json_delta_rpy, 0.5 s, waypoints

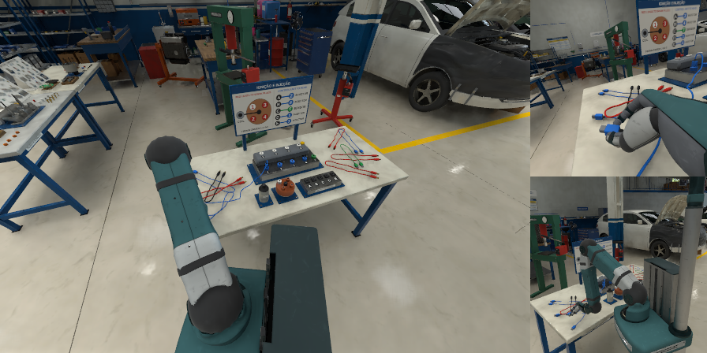R 343 -390 876, 76 -22 -61, -23 -97 6, 5, tips 16 33 124, 16 61 125, 6 45 62. Base. Head -85 45. Camera -52 92 1628, 6 -71 -71, -100 -9 0

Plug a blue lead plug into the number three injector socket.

{"arm": {"position": {"x": -97.4, "y": -93.3, "z": 30.6}, "rotation": {"roll": -9.0, "pitch": 18.9, "yaw": -4.8}, "grip": 0.00, "thumb": {"thumb_x": 1.9, "thumb_y": 22.8, "thumb_z": -9.0}, "index": {"index_x": 4.3, "index_y": -22.8, "index_z": -10.4}, "middle": {"middle_x": 0.0, "middle_y": 0.0, "middle_z": 1.0}}, "head": {"pan": -0.1, "tilt": 0.0}}
